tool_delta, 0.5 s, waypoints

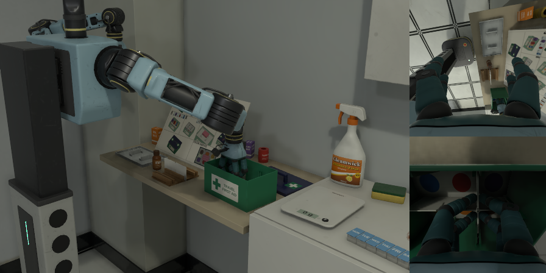R 96 615 1442, -1 100 1, -64 -1 77, 0, tips 19 -8 131, 19 8 131, -19 8 131, -19 -8 130. L -337 317 1742, 0 100 0, 84 0 55, 112, tips 19 66 131, 19 -66 131, -19 -66 131, -19 66 131. Base. Camera 669, 0 31 95, 100 0 0

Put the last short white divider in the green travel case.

R500500498501500501513t500493500i500506500m500506500r500493500 L500500500500500501500 B500500500
